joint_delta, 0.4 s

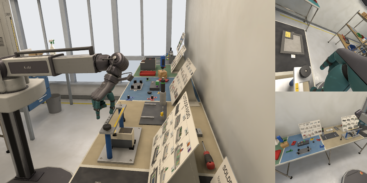R joints 12 94 201 -35 -109 112, 659 -241 211, 3 -2 -100, -65 -76 -1, 27, tips 15 15 122, 15 80 123, 6 35 85, -9 31 78, -18 32 70. Torso joints 678. Base. Camera 913 -995 587, -14 93 -34, 99 13 -3

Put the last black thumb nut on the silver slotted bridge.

R410505412486541426501t500500500i500500500m500501502r500500499l500500500 B500500500
